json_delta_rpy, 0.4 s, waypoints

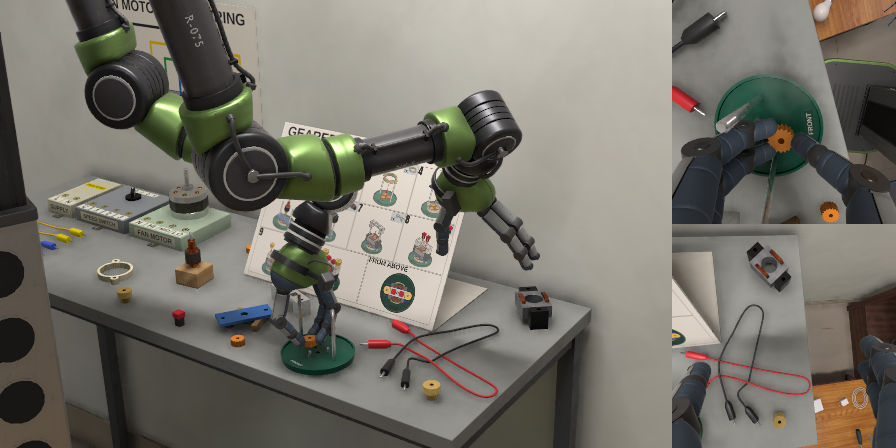R 558 -222 181, 34 0 -94, 39 -91 14, 126, tips 0 -75 146, 12 74 147, -12 74 147. L 326 -86 47, 4 -7 -100, -100 0 -4, 11, tips 0 15 145, 12 -14 146, -12 -14 146. Base. Camera -336 -1391 855, 44 81 -39, 87 -50 -4

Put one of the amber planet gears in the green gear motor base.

{"right": {"position": {"x": 0.0, "y": -0.1, "z": -0.1}}, "left": {"position": {"x": -0.2, "y": 0.4, "z": -7.0}, "rotation": {"roll": 0.0, "pitch": 0.1, "yaw": 0.5}, "grip": 0.00, "thumb": {"thumb_x": 0.0, "thumb_y": -8.3, "thumb_z": -3.1}, "index": {"index_x": 0.0, "index_y": 8.7, "index_z": -3.4}, "middle": {"middle_x": 0.0, "middle_y": 6.0, "middle_z": -2.3}}}
